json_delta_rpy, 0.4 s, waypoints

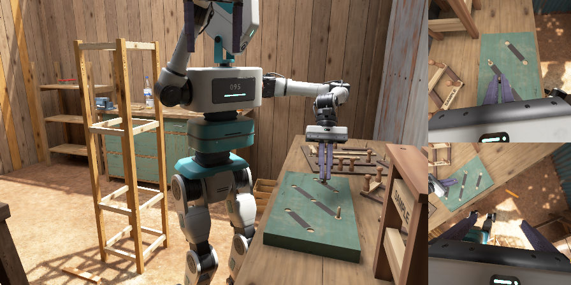R 405 -241 544, 0 0 -100, 0 -100 0, 128. L 519 110 143, 36 -34 -87, -68 -73 1, 9. Base. Camera 1126 -659 515, -83 48 -27, 50 87 -1

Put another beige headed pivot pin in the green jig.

{"right": {"position": {"x": 0.0, "y": -0.2, "z": -0.1}, "rotation": {"roll": 0.1, "pitch": 0.1, "yaw": 0.0}}, "left": {"position": {"x": 61.9, "y": -117.0, "z": -21.4}, "rotation": {"roll": 0.0, "pitch": -0.3, "yaw": 2.7}, "grip": 0.00}, "base": {"forward": -0.1, "left": 0.0, "turn_left": 0.0}}
